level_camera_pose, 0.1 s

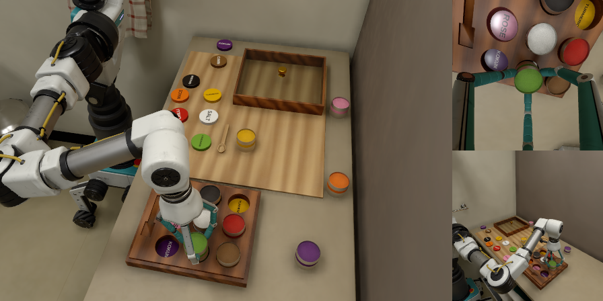R -75 792 378, 10 99 -4, 92 -11 -37, 47, tips 0 -29 198, 26 16 199, -26 16 199. Base. Camera 870, 0 78 63, 100 1 0
R481698344510599496592489463047t500500500i500500500m500500500 B500500500

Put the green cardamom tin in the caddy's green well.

R481701344510599496592489463032t500529491i460476482m538475483
